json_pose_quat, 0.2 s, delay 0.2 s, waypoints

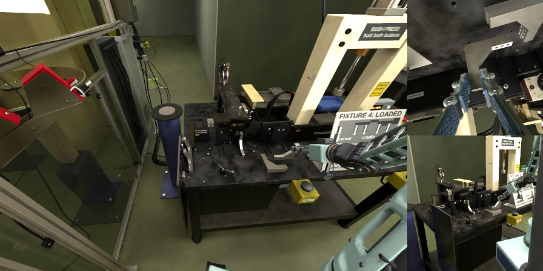R 599 -134 103, 72 25 -64, -33 94 0, 20. Base. Camera 2 156 610, 74 19 -65, 25 -97 0
{"arm": {"position": [0.599, -0.134, 0.103], "rotation": [0.417, -0.151, 0.893, 0.071], "gripper": 0.020}, "base": [0.000, 0.000, 0.000]}

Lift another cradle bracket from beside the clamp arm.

{"arm": {"position": [0.599, -0.134, 0.085], "rotation": [0.417, -0.151, 0.893, 0.072], "gripper": 0.001}, "base": [0.001, 0.000, 0.000]}
